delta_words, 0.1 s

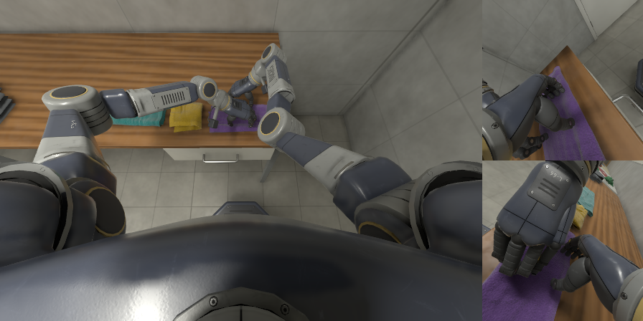R -2 613 488, 0 100 -9, -100 0 0, 63, tips 15 8 124, 21 86 126, 4 86 125, -13 86 121, -28 88 109. L -1 613 399, 0 100 10, -100 0 0, 62, tips 15 -8 124, 21 -85 126, 4 -85 125, -13 -86 122, -27 -88 110. Base. Head 0 69. Camera 1445, 0 93 36, 100 0 0

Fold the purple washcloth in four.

R down 1 tipaway 0 open 1t500500500i500500500m500500500r500500500l500500500 L right 0 tipaway 0 open 1t500500500i500500500m500500500r500500500l500500500 B500500500 E500499
